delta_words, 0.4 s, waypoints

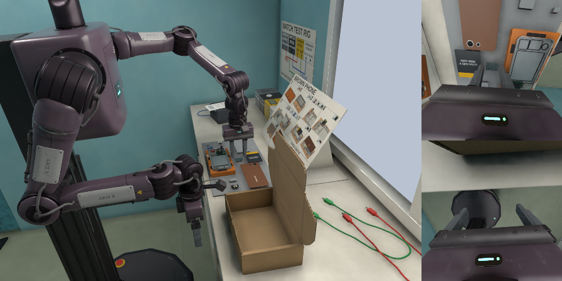R -97 642 663, 0 100 0, 17 0 -99, 110. L 61 594 994, 0 100 0, -99 0 -13, 35. Base. Camera 1395, -4 47 88, 100 8 0

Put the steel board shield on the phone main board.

R right 0 tipaway 0 L left 1 down 16 B500500500
